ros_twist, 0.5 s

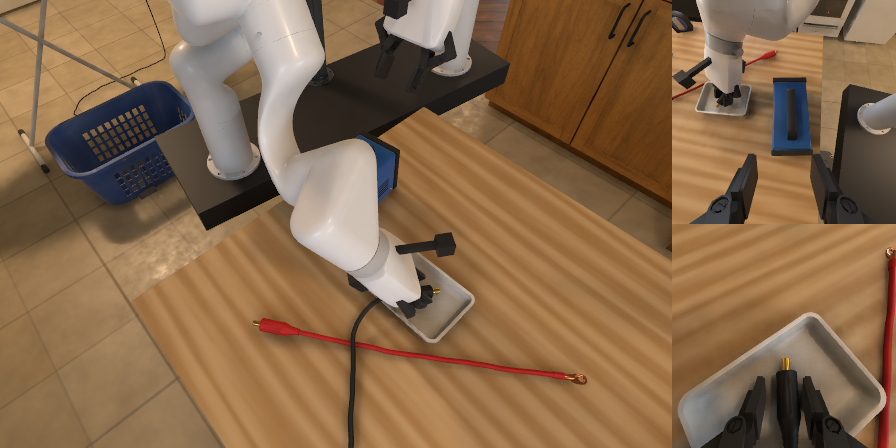R 597 -226 833, 23 50 -84, 91 -42 0, 37. L 357 -91 1052, 16 -57 -81, -96 -28 1, 54. Camera 840 -497 1492, -52 29 -80, 54 84 -5

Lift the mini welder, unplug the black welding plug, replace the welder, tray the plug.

right_twist: {linear: {x: -0.026, y: -0.005, z: 0.123}, angular: {x: 0.00, y: 0.00, z: 0.00}}
right_gripper: {position: 0.053}
left_twist: {linear: {x: 0.000, y: 0.000, z: 0.000}, angular: {x: 0.00, y: 0.00, z: 0.00}}
left_gripper: {position: 0.054}
